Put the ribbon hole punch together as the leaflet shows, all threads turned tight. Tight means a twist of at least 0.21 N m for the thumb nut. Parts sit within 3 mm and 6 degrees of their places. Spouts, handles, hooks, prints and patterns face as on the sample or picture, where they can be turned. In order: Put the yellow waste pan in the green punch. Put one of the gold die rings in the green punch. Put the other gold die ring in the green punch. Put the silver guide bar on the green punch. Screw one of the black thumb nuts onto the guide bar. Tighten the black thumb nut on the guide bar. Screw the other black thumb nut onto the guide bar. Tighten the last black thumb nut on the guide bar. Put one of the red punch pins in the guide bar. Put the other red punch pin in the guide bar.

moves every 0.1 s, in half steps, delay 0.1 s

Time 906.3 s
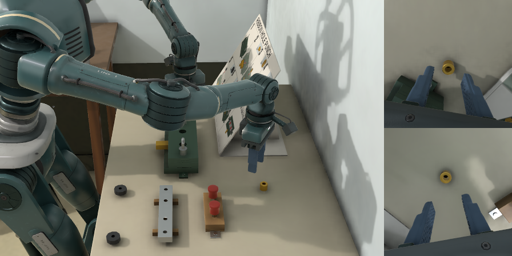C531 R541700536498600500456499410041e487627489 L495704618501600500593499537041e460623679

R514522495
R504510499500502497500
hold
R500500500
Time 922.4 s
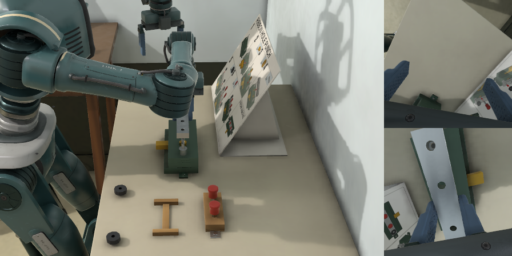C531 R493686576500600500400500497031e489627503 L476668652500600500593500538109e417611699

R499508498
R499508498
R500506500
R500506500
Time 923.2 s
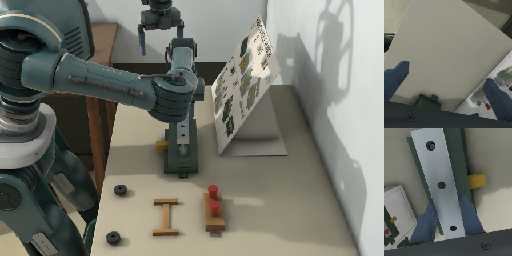C531 R493690576498600502400498497031e488629501 L476668652500600500593500538109e417611699

R502510499
R502510499501500502500
R502508499
R502508499499500498500
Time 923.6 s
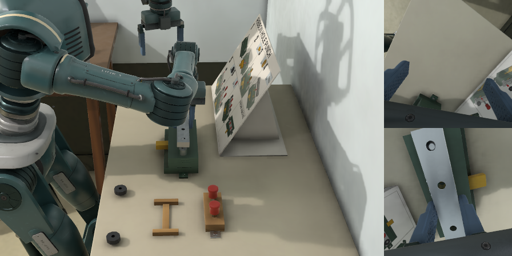C531 R493693576496600503400496497031e487631501 L476668652500600500593500538109e417611699

R502510499498500497500
R502510499496500495500
R500510500496500495500
R500510500496500495500
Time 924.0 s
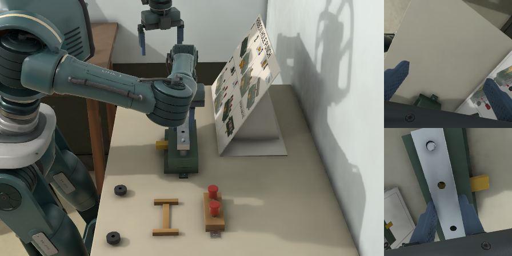C531 R493695576498600502400498497031e487632501 L476668652500600500593500538109e417611699

R500510500
R500508500499500498500
R500504500
hold
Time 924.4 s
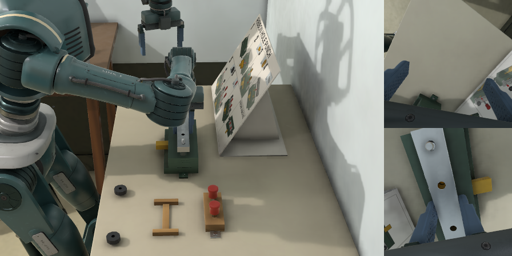C531 R493697576500600500400500497031e487632503 L476668652500600500593500538109e417611699

hold
R498502501500500500510
hold
R500502500
hold
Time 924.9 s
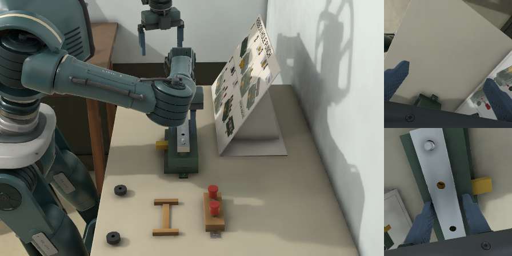C531 R493697576500600500400500497041e487632503 L476668652500600500593500538109e417611699

R500494500
R500484500
R498470497500498500500
R492460489500496500500
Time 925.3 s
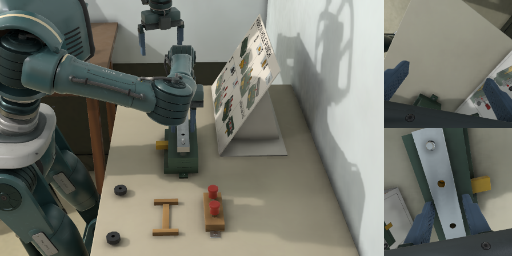C531 R493695576500600500400500497041e487632503 L476668652500600500593500538109e417611699

R474462469500486500500
R449478443500472500500
R434494422500464500511
R428510414498462501500
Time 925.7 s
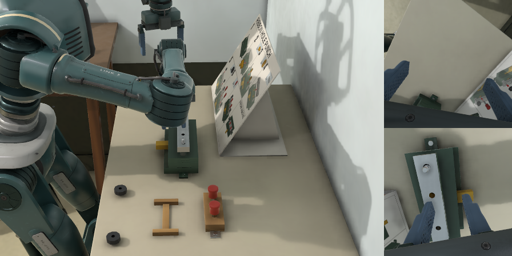C531 R484688565500600500402501478047e487628490 L476668652500600500593500538109e417611699

R425520411498460501500
R427528413498460501500
R428534414498460501500
R427538417498460501500
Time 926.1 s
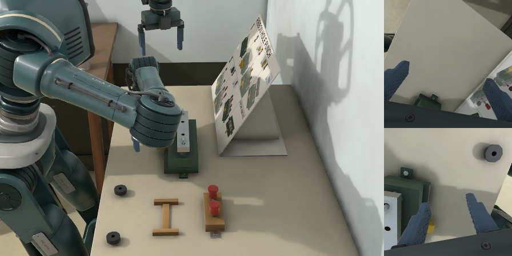C531 R468694546500600500413500450052e480629473 L476668652500600500593500538109e417611699

R433540425500466500500
R446540438500472500500
R461536454498480501500
R478528474498488501500
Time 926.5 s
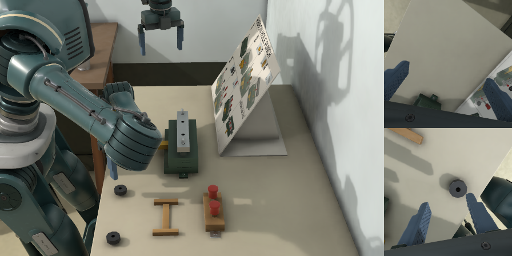C531 R455702532500600499427500432052e471632461 L476668652500600500593500538109e417611699

R492518489500494500500
R498508497
hold
hold
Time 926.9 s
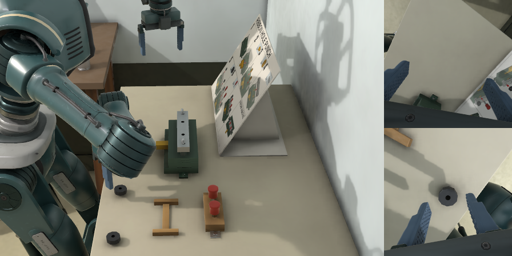C531 R454705530501600500428500430052e470633459 L476668652500600500593500538109e417611699

R500510500
R500520500
R500526500
R501528502
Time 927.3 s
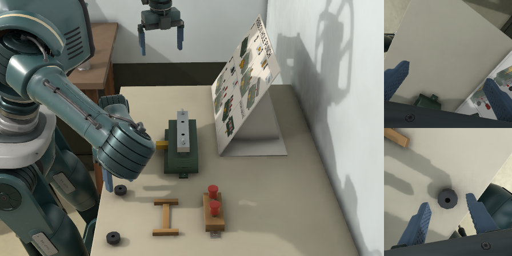C531 R454708530500600499428500430052e470635460 L476668652500600500593500538109e417611699

R501524502e503506508
R500518500500500500472
R500510500
hold
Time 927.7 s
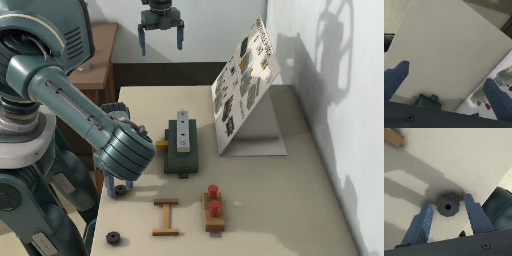C531 R454713530500600499428500430037e470636461 L476668652500600500593500538109e417611699

hold
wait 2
R502498499500500500493
R501488502500498500504
R503478508500494500500
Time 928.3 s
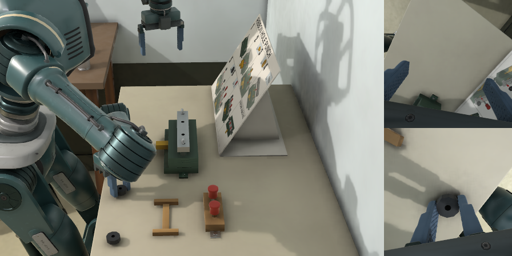C531 R454712530500600499428500430030e470635461 L476668652500600500593500538109e417611699

R514470525500482500500
R524464542500470500500
R536460558498458501500
R543458570500448500500
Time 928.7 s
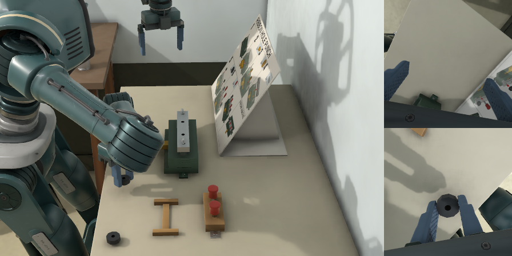C531 R457706535501600500438500421030e475632466 L476668652500600500593500538109e417611699

R546460578500442500500
R546462578500442500500
R546464578500442500500
R546468578502440499500
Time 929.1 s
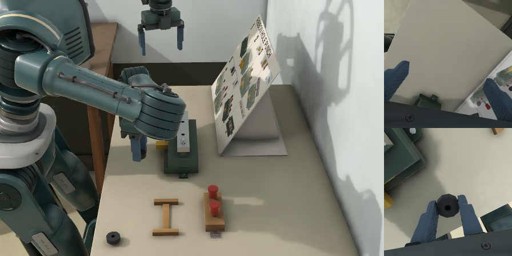C531 R468696554500600499481499402030e486623486 L476668652500600500593500538109e417611699

R547470580503440500500
R547470580500440500500
R547470580500440500500
R546472581502440499500
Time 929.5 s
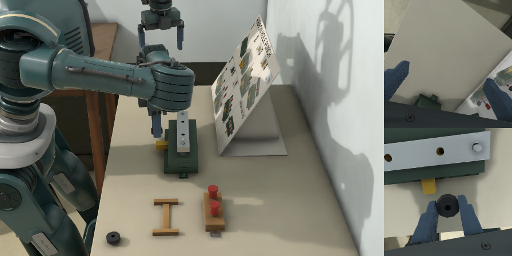C531 R477690569500600499521499402030e489619498 L476668652500600500593500538109e417611699

R547478580502440499500
R546480578502440499500
R541486567500448500500
R534494555500458500500
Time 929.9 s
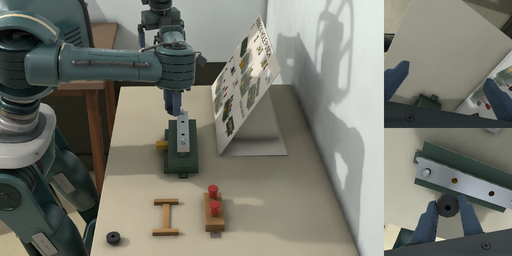C531 R489685589499600500565500424030e490616517 L476668652500600500593500538109e417611699

R522502536502472499500
R513508520502484499500
R506508508
R501504502499498498500
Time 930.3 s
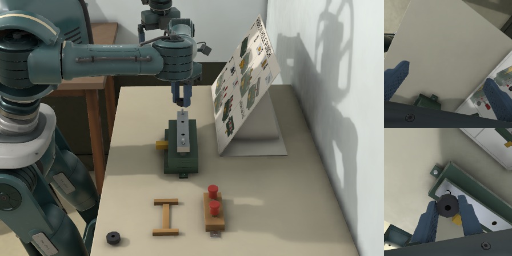C531 R493685596499600500578500438030e489617523 L476668652500600500593500538109e417611699

R500500500
hold
R500500500
R500504500
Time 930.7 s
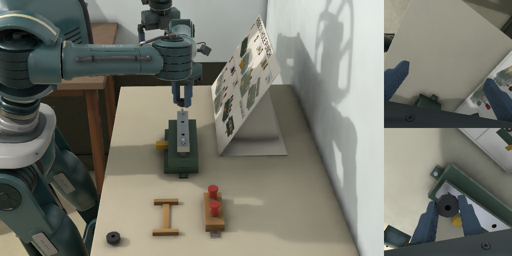C531 R493686596500600499579499438030e488617523 L476668652500600500593500538109e417611699

R502510499
R502510499
R500508500
R500508500
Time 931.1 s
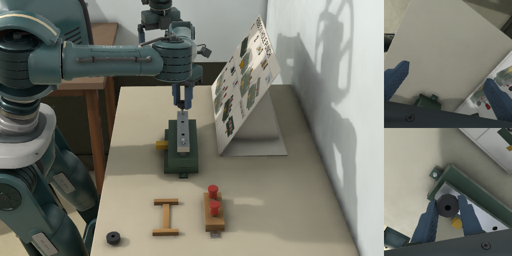C531 R493687596500600499579499438030e488618523 L476668652500600500593500538109e417611699

R499508498
R499508498
R500512500
R502514499
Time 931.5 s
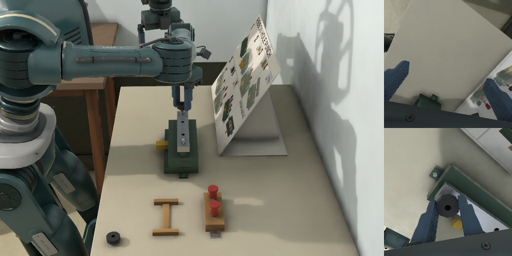C531 R493689596500600499579500438030e488619523 L476668652500600500593500538109e417611699

R502510499500498500500
R502510499
R502512499500508500500
R503506500500548500500
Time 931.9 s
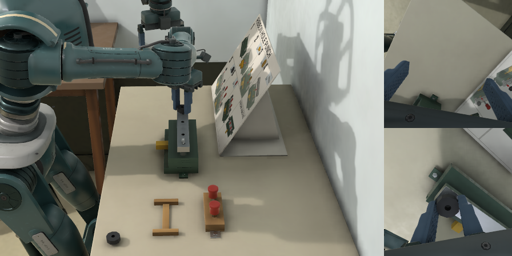C531 R493691596500600499578500437030e488620523 L476668652500600500593500538109e417611699

R503506500500588500500
R503506500500608500500
R503506500500612500500
R503506500500612500500
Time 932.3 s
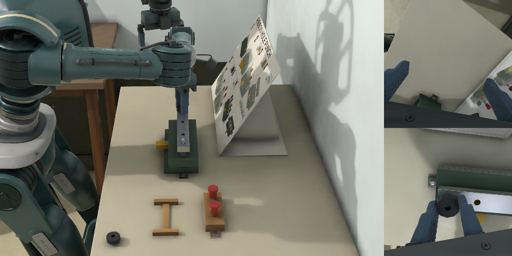C531 R493691596500600499525500403030e488621523 L476668652500600500593500538109e417611699

R503506500500612500500
R503506500499612498500
R502506499499612498500
R502506499500612500500
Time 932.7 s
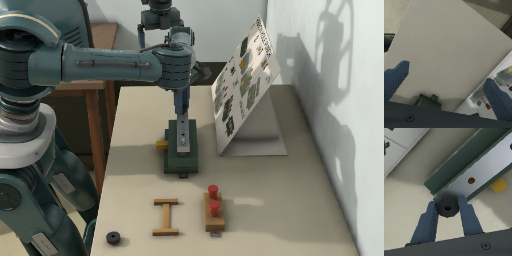C531 R493691596500600499437499422030e488622523 L476668652500600500593500538109e417611699

R502506499500612500500
R502506499500612500500
R502506499500612500500
R502506499500612500500
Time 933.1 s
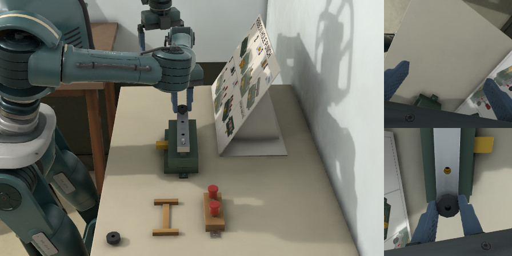C531 R493691596500600499400500495030e488624523 L476668652500600500593500538109e417611699

R502506499500612500500
R502506499500612500500
R502504499500612500500
R502504499500612500500
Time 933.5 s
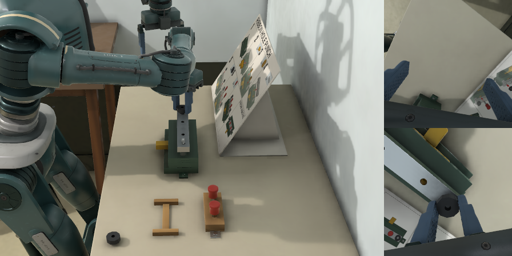C531 R493691596500600500429500571030e487626523 L476668652500600500593500538109e417611699

R500504500500612500500
R500504500500612500500
R500504500500612500500
R500504500500612500500
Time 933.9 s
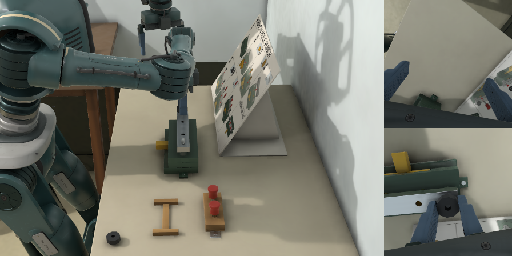C531 R493691596500600500495500600030e487628522 L476668652500600500593500538109e417611699

R500504500500612500500
R500504500500612500500
R501504502500604500500
R501504502500566500500
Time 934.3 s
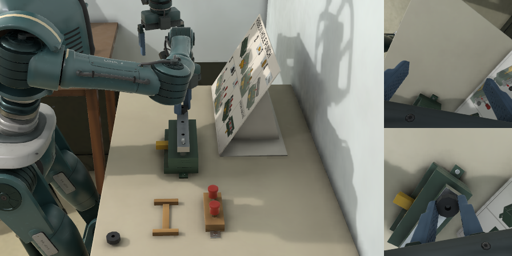C531 R493691596500600499576501565030e486631522 L476668652500600500593500538109e417611699

R501504502500524500500
hold
hold
R500500500
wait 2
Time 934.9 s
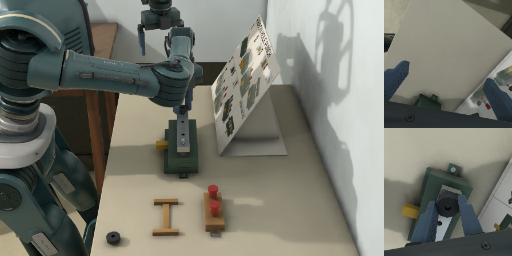C531 R493691596500600499583501556030e486632522 L476668652500600500593500538109e417611699

hold
R501500502500500500510
R501500502500500500508
hold
hold
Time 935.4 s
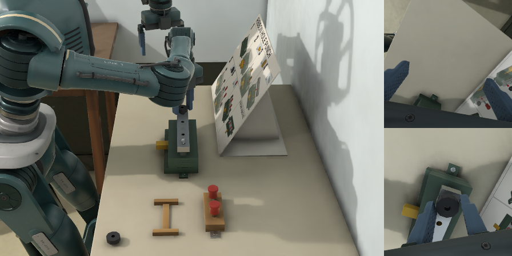C531 R493691596500600499583501556038e486632522 L476668652500600500593500538109e417611699

R500500500500484500500
R500502500500440500500
R500504500500404500500
R498504501500392500500
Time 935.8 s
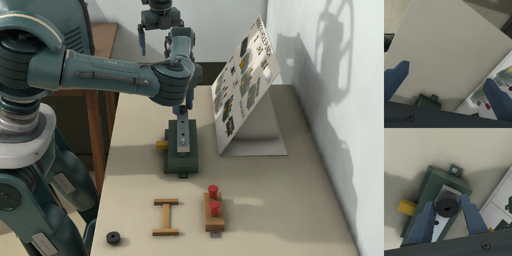C531 R493691596500600499570501572038e486631522 L476668652500600500593500538109e417611699

R500502500500390500500
R500500500500390500500
R500500500500390500500
R500500500500390500500
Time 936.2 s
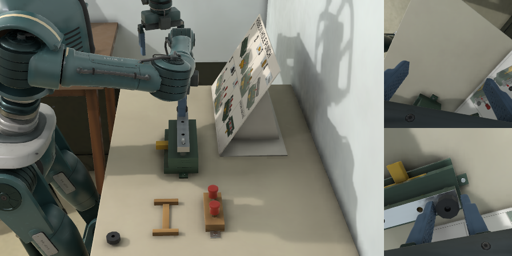C531 R493692596500600499484501599038e487627523 L476668652500600500593500538109e417611699

R500500500500390500500
R500500500500390500500
R500500500500390500500
R499500498500388500500
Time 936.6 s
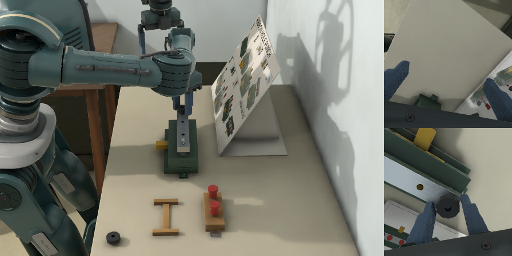C531 R493692596500600499416500554038e488625523 L476668652500600500593500538109e417611699

R500500500500390500500
R500500500500390500500
R500500500500390500500
R500500500498390501500
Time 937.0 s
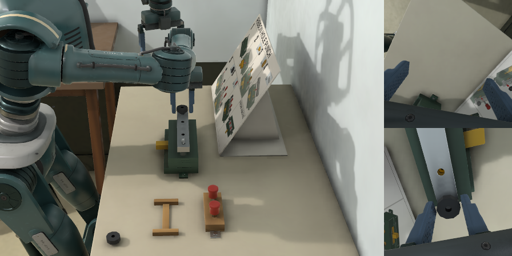C531 R493692596500600499404500474038e488623523 L476668652500600500593500538109e417611699

R500500500498390501500
R500500500500390500500
R502500499500390500500
R502500499500390500500
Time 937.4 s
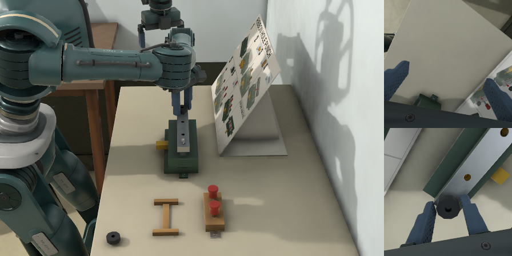C531 R493692596500600499446499416038e488622524 L476668652500600500593500538109e417611699

R500500500501390502500
R500500500498388501500
R500500500500388500500
R500500500500390500500
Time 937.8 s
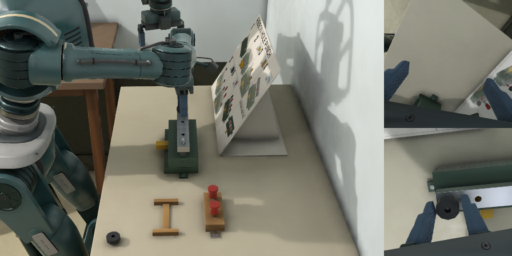C531 R493692596500600499537499407038e488620524 L476668652500600500593500538109e417611699

R500500500500408500500
R500500500500450500500
hold
hold
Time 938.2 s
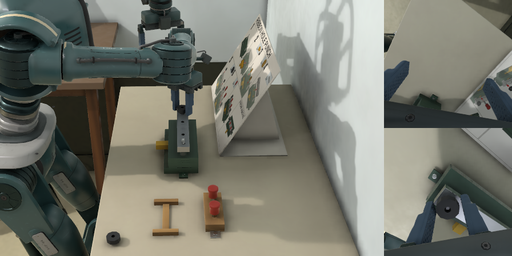C531 R493692596500600500578500438038e488620524 L476668652500600500593500538109e417611699

R500500500500500500487
hold
hold
hold
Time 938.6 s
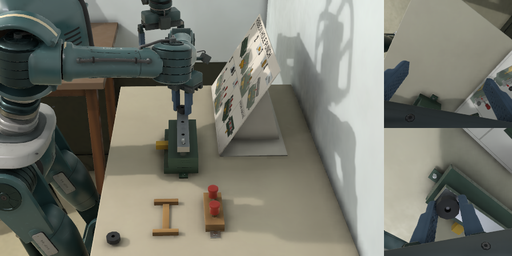C531 R493692596500600500579500439030e488620524 L476668652500600500593500538109e417611699

R502500499500518500500
R502500499500560500493
R502500499500596500504
R502500499500610500500
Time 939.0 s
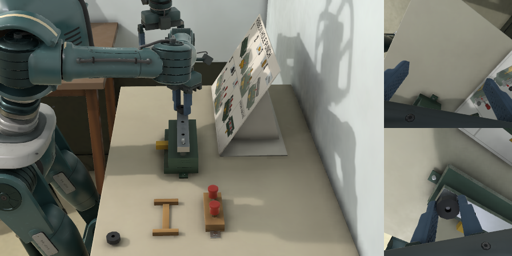C531 R493692596500600500557500418029e488620524 L476668652500600500593500538109e417611699

R500500500500610500500
R500500500500610500500
R500500500500610500500
R500500500500610500500
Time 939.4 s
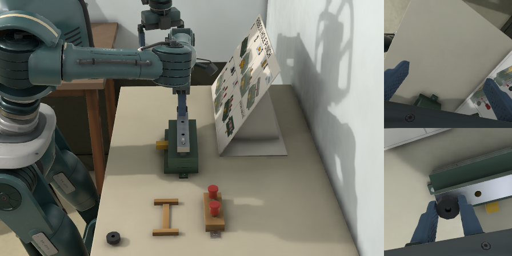C531 R493692596500600499477499403030e488621523 L476668652500600500593500538109e417611699

R500500500500610500500
R500500500500612500500
R500500500500612500500
R500500500500610500500
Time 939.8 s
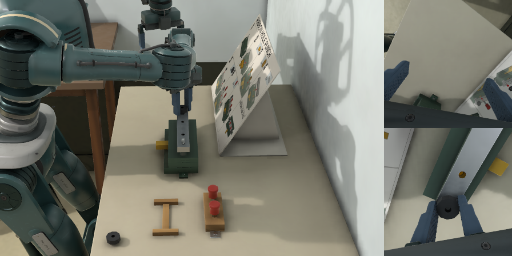C531 R493692596500600499412499452030e488623523 L476668652500600500593500538109e417611699

R500500500500610500500
R501500502500610500500
R501500502500610500500
R501500502500610500500
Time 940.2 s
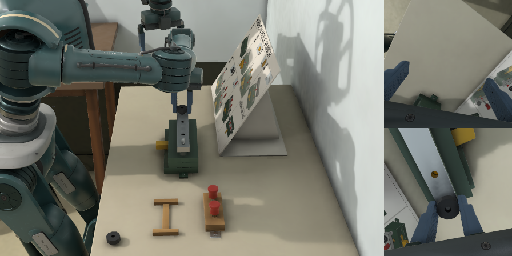C531 R493692596500600499405500533030e488624523 L476668652500600500593500538109e417611699

R501500502500612500500
R501500502500610500500e497516500
R501500502500610500500
R501500502500610500500
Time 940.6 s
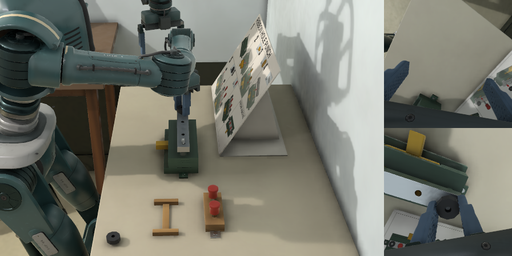C531 R493692596500600499452500588030e487626523 L476668652500600500593500538109e417611699

R501500502500610500500
R503500500500612500500
R503500500500612500500
R501500502500610500500
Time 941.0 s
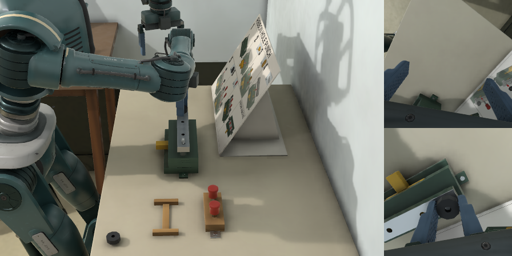C531 R493692596500600499543501590030e487630522 L476668652500600500593500538109e417611699

R501500502500592500500
R501500502500550500500
R501500502500516500500
hold
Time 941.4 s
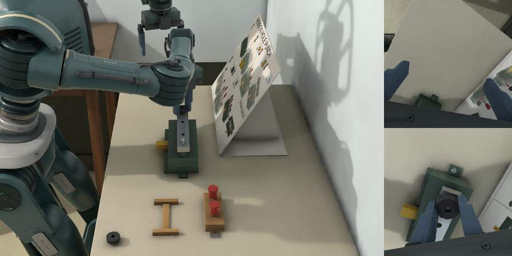C531 R493692596500600499582501557030e486631522 L476668652500600500593500538109e417611699

hold
R502500499500498500510
R500500500500498500508
hold
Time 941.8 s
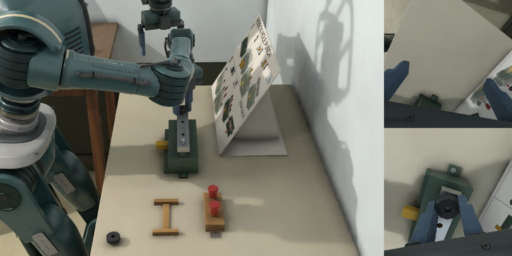C531 R493692596500600499583501556038e486631522 L476668652500600500593500538109e417611699

hold
R500500500500482500500
R500500500500440500500
R500500500500404500500
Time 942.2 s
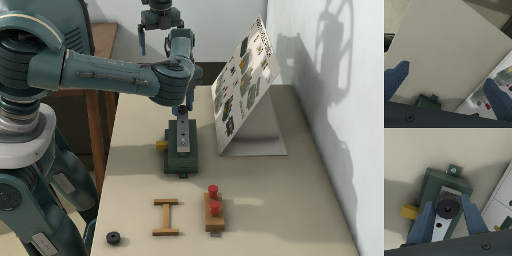C531 R493692596500600499580501560038e486631522 L476668652500600500593500538109e417611699

R500500500500392500500
R500500500500390500500
R500500500500390500500
R500500500500390500500
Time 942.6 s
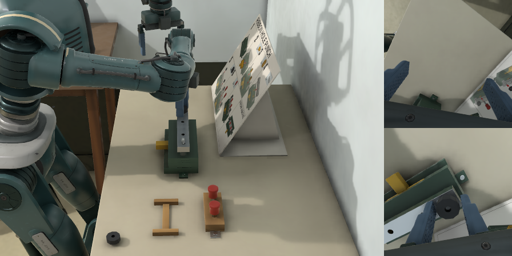C531 R493692596500600499505501600038e487628523 L476668652500600500593500538109e417611699

R500500500500390500500
R500500500500390500500
R500500500500390500500
R500500500500388500500
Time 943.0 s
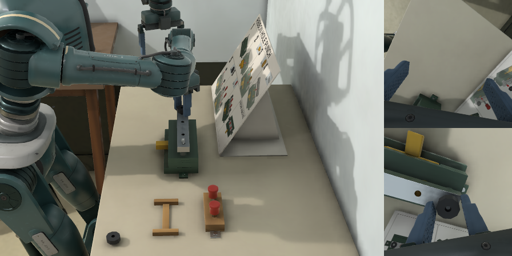C531 R493692596500600499429501571038e487625523 L476668652500600500593500538109e417611699

R500500500500390500500
R500500500500390500500
R500500500500390500500
R500500500500390500500
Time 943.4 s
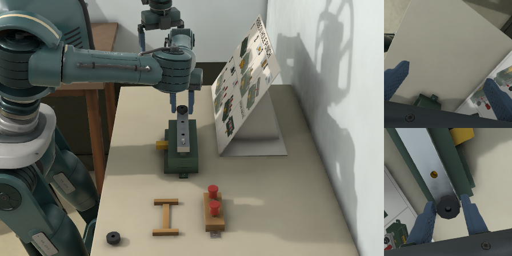C531 R493692596500600499400500494038e488623523 L476668652500600500593500538109e417611699

R500500500500390500500
R500500500498390501500
R500500500498390501500
R502500499500388500500
